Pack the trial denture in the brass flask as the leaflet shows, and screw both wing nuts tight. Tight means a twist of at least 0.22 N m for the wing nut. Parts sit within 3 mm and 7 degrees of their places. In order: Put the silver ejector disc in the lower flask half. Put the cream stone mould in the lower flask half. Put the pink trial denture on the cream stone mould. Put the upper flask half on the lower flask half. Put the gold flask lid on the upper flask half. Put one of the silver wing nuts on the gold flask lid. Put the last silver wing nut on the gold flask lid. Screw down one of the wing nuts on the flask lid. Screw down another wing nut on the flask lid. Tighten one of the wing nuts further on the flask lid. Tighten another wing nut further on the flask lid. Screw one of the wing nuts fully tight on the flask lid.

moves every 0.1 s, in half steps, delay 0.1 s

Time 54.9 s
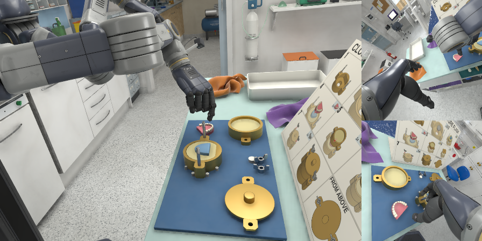C528 R505584416500600500558500418033t515511625i515575625m506543573r490540565l478539559e476520360 L471541466500600500400500493096t515512623i521394624m504394625r487393622l472396602e439538410

R501546536500532498500l500500501
R501534524500520498500
R500520514502512500500
hold
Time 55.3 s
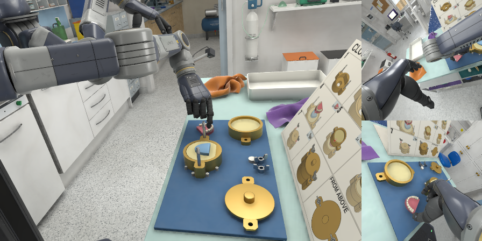C528 R506593424500600499539499408040t515509625i515585625m506543575r490540566l478539560e471528377 L471541466500600500400500493096t515512623i521394624m504394625r487393622l472396602e439538410

hold
R498498498500500498500
hold
hold
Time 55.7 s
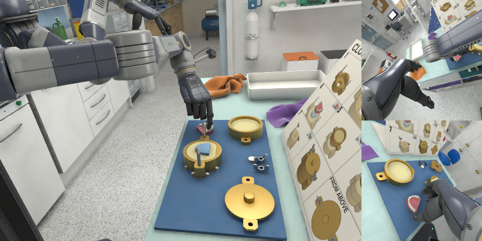C528 R506594424500600500537500407040t515509625i515585625m506543575r490540566l478539560e471529378 L471541466500600500400500493096t515512623i521394624m504394625r487393622l472396602e439538410

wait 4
R498500498
hold
hold
R498498498
hold
hold
R498504500
R498512498
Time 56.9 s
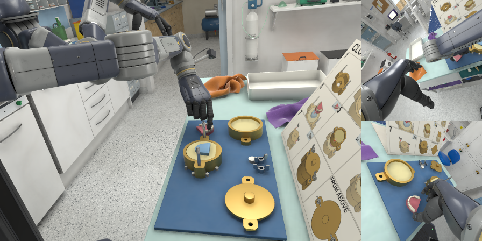C528 R506594424500600500537500407040t515509625i515585625m506543575r490540566l478539560e471529377 L471541466500600500400500493096t515512623i521394624m504394625r487393622l472396602e439538410

R498522498
R498526498
R498520500500500500500
R498510500
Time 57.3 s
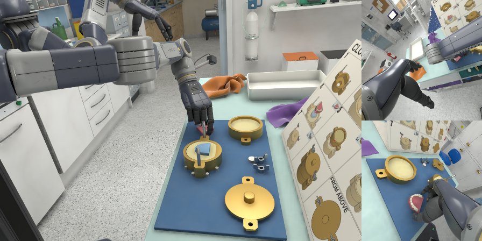C528 R506599424500600500537500407040t515509625i515585625m506543575r490540566l478539560e471531378 L471541466500600500400500493096t515512623i521394624m504394625r487393622l472396602e439538410

hold
R498500500
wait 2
Rt500503499i500495500
Rt500504499
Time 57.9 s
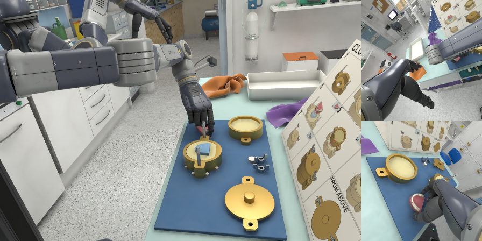C528 R506600424500600500537500407040t515509625i515585625m506543575r490540566l478539560e470532378 L471541466500600500400500493096t515512623i521394624m504394625r487393622l472396602e439538410

Rt500504500i500495500
Rt500504500i500495500
Rt500504500i500495500
Rt500501500i500498500
Rt501505500i501494500m500500498r500500499l501500499
Rt501510499i501490499m500500497r500500497l501500497
Rt501511499i501489499m500500497
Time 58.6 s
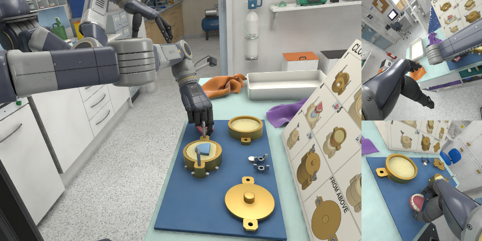C528 R506600424500600500537500407033t515513624i515579625m506543574r490540566l479539559e470532378 L471541466500600500400500493096t515512623i521394624m504394625r487393622l472396602e439538410

Rt501513498i501488498m500500497r500500497l501500497
Rm500500497r500500497
Rm500500497r500500497l500500498
Rm500500497r500500497l500500498
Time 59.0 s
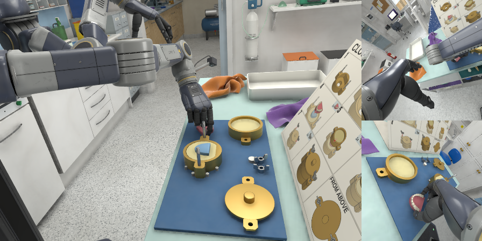C528 R506600424500600500537500407031t515514624i515578625m506543569r490540561l479539556e470532378 L471541466500600500400500493096t515512623i521394624m504394625r487393622l472396602e439538410

hold
Rm500500497r500501497l500501498
hold
Rm500500497l500501498
R498496498
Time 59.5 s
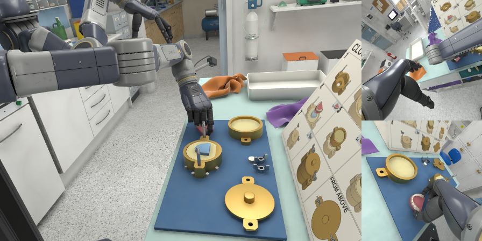C528 R506600424500600500537500407031t515514624i515578625m506544565r490541558l479540553e470532378 L471541466500600500400500493096t515512623i521394624m504394625r487393622l472396602e439538410

R498492498m500501498r500501499l500501499
R496482497500498500500
R497472496500494500500
R499458490500484500500r499501499e511468475
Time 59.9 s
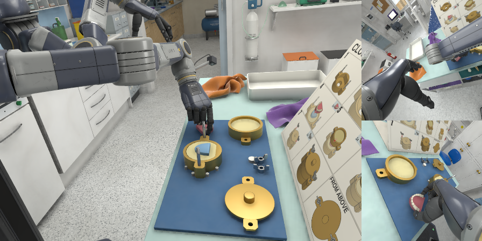C528 R506599424500600500538500407032t515514624i515578625m506544563r490541557l478541551e471531378 L471541466500600500400500493096t515512623i521394624m504394625r487393622l472396602e439538410

R498448486500472500500
R497444479500458500500
R497446473500448500500
R498452469500440500500e514454421
